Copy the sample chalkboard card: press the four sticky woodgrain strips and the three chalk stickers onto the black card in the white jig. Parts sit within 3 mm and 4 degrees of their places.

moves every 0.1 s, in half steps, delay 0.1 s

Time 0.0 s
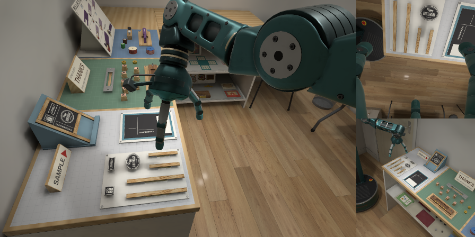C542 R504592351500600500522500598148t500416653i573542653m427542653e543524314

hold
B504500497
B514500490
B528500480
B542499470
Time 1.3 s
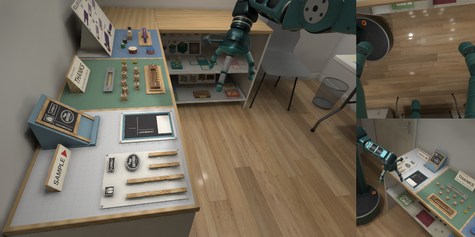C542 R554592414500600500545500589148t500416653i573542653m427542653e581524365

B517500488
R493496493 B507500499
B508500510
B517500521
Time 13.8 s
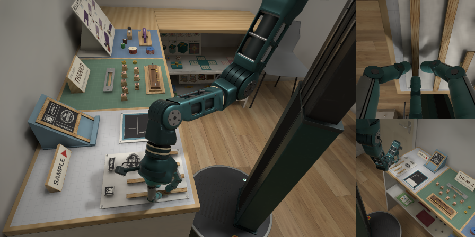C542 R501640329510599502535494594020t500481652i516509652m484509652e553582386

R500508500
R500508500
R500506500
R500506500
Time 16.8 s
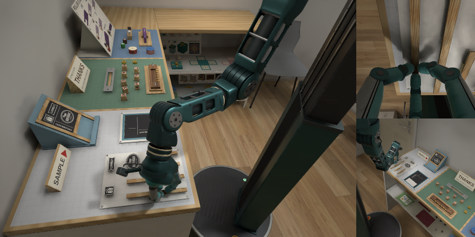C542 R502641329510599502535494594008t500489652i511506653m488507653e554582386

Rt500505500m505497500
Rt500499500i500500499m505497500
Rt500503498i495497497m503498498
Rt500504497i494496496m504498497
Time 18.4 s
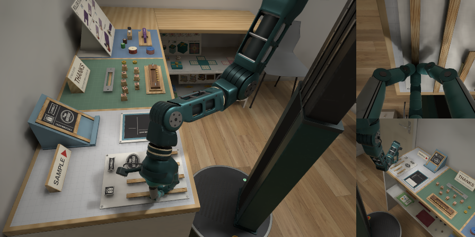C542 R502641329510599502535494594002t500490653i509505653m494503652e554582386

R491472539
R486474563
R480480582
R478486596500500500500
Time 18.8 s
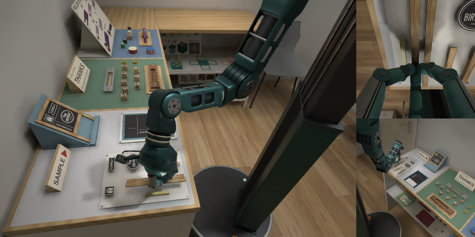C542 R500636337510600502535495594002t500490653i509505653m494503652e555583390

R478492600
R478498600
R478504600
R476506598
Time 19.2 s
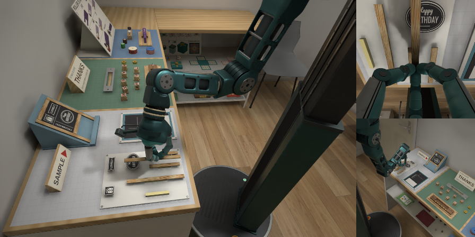C542 R496634357510600501535495594002t500490653i509505653m494503652e557585397

R476510598
R479514592
R483518578
R487518559
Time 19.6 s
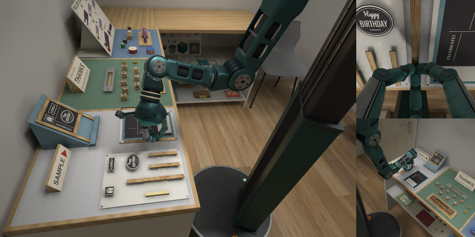C542 R491636377510600501535495594002t500490653i509505653m494503652e557585403

R491518541
R493516525
R496514514
R497508506
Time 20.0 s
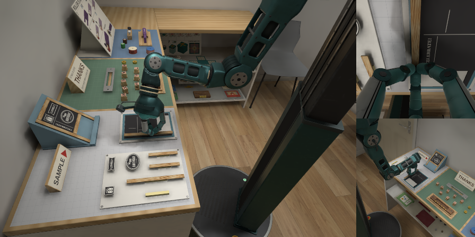C542 R489639386510600501535495594002t500490653i509505653m494503652e556585405

R500504502
hold
hold
R500504500500498500500
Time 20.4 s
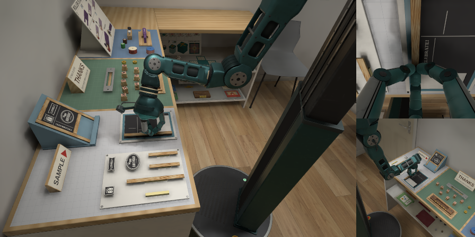C542 R489641387510600502535495594002t500490653i509505653m494503652e556585405

R500510502
R500512502500498500500
R500510500
hold
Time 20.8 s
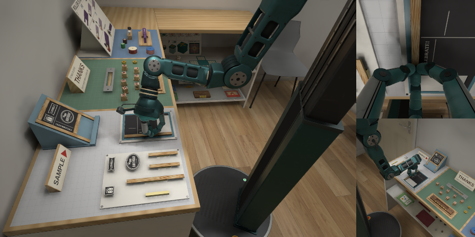C542 R489643387510600502534495594002t500490653i509505653m494503652e555585405

R500502500
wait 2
R502502500497498510500
R504504500496498518500
R508506501495500522500
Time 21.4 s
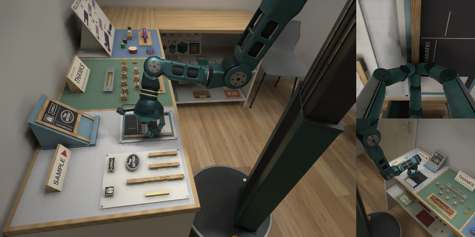C542 R489643387508600501533496594002t500490653i509505653m494503652e556585405

R506510501496500520500
R504512500498500514500
R502514500
hold
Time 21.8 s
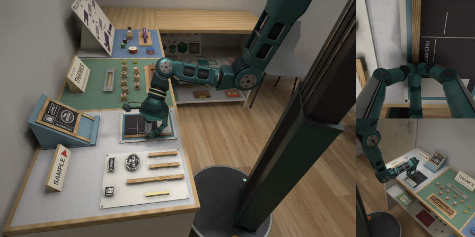C542 R490643387494600499533503594001t500490653i509505653m495503651e565587406

hold
R498506500501500490500t500503498i495497497m501500500
R496500500502500480500t500498499i500500498m496502501
R494498499505500476500t500493500i505503499m491505502
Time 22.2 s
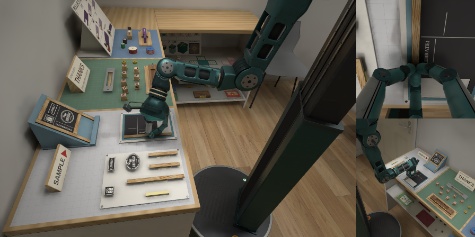C542 R490643387495600499533503594001t500490653i509505653m495503651e564587406

R494496499505500478500t500491500i507504500m489506502
R498496500504500486500m490506502
hold
Rt500499500m498501500
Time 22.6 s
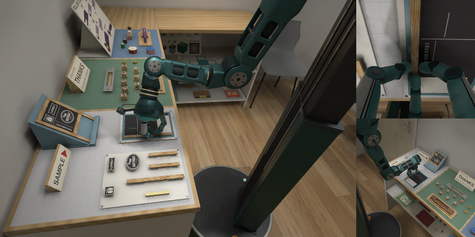C542 R489643387509600502533495594018t500482652i515509652m485508652e556585405

R500498498
R501490494
R501480488
R505470472
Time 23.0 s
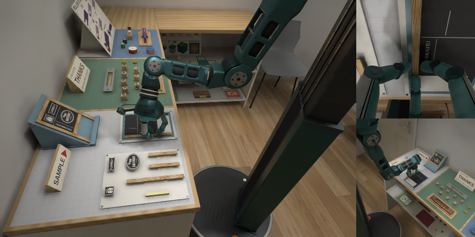C542 R489642387509600502533495594021t500481652i516509653m483510653e556585405

R511466455
R518468432
R522474414
R524482404498502500500
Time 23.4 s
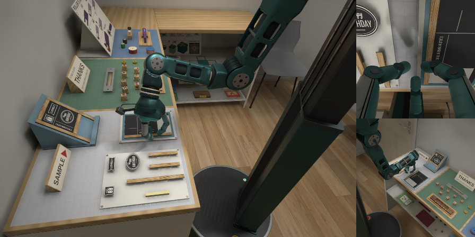C542 R491636378509600502533495594021t500481652i516509653m483510653e557585403

R522488402
R522494400
R524498404
R520504416
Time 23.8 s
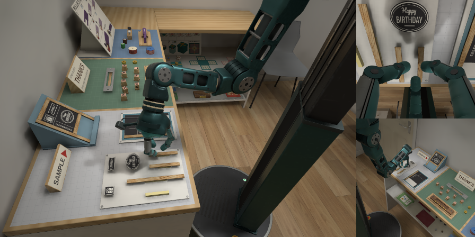C542 R496633358509600502534495594021t500481652i516509653m483510653e557585398

R516510431
R512514449
R508516465
R504514480
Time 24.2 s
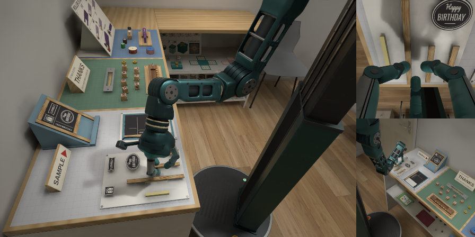C542 R499635343509600502534495594021t500481652i516509653m483510653e556584393

R503512492500502500500
hold
hold
hold
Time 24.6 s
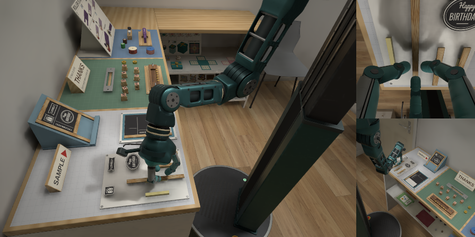C542 R500637341509600502535495594021t500481652i516509653m483510653e556584392

R500510500
R500520500
R500524500
R500516500
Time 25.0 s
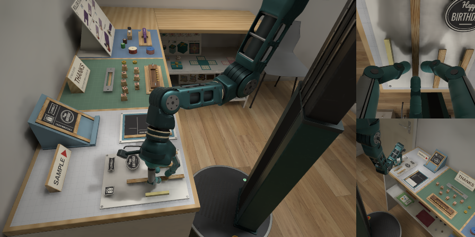C542 R500640341509600502535495594021t500481652i516509653m483510653e556584392

R500510500
hold
R500502500
hold
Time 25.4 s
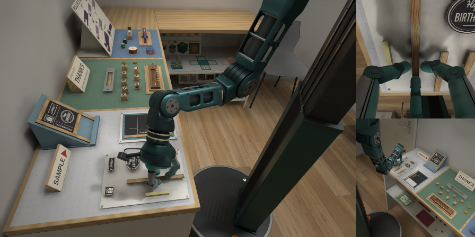C542 R500642341509600502535495594021t500481652i516509653m483510653e556584392

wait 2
Rt500505500i495497500m504497500
hold
Rt500505500m505497500
Rt500505500i495497500m505497500
Rt500505500i495497500m505497500
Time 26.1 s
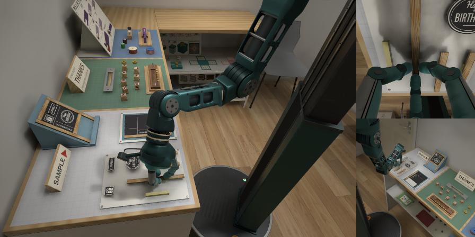C542 R500641340509600502535495594012t500486652i512507653m487508653e556584392

Rt500505500i495497500m505497500
Rt500505500i499499499m505497499
R500502500t500505500m505497500
Rt500502499i494497497m503498498
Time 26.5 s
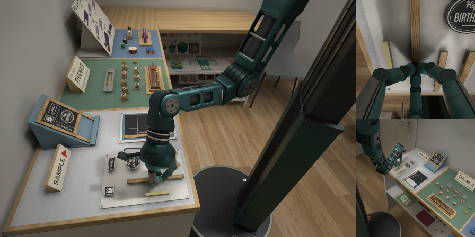C542 R500641341509600502535495594003t500491653i509505654m492505653e556584392

Rt500503497i492496496m504498497
hold
Rt500503498i493496497
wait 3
R500500500
R500492504
